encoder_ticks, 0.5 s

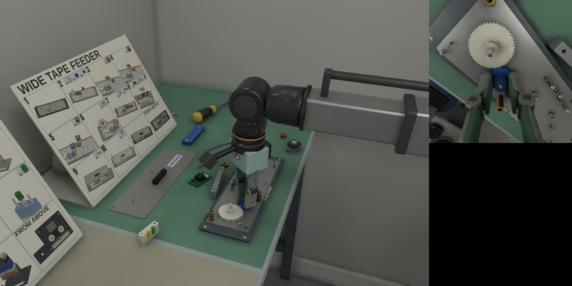R joints -1 91 107 139 0 -91 -50, 755 9 33, 0 0 -100, 77 -64 0, 21. Torso joints 580. Base. Camera 578 673 561, 30 -81 -50, -94 -35 0
2040,3081,107,139,2049,1015,1484,21,580,0,0,2048

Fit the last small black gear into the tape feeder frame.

2044,3095,107,139,2049,1002,1484,23,580,0,0,2048
